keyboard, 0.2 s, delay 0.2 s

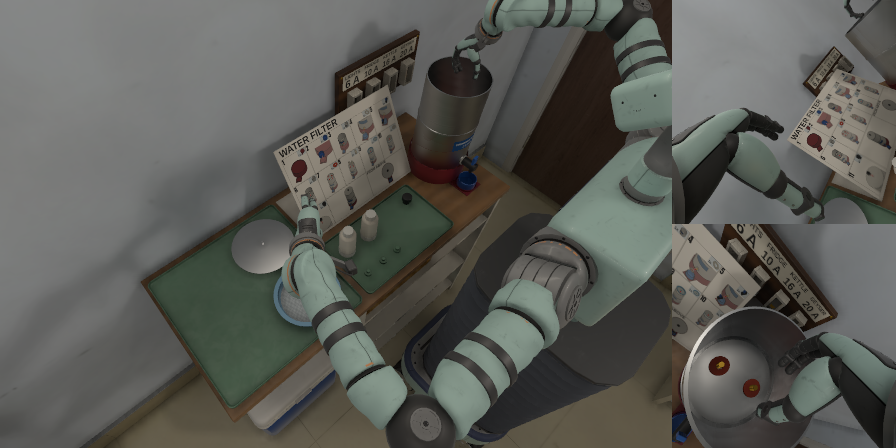R 351 703 958, 19 97 -16, -54 24 81, 48, tips 12 9 105, 18 69 105, 4 69 105. L -50 735 489, -5 87 49, 11 49 -86, 81, tips 13 11 103, 18 -89 104, 4 -89 105. Base. Camera 1870, 0 83 55, 100 0 0

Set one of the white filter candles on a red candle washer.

R> a18 f2 s43 i1 q5 j1
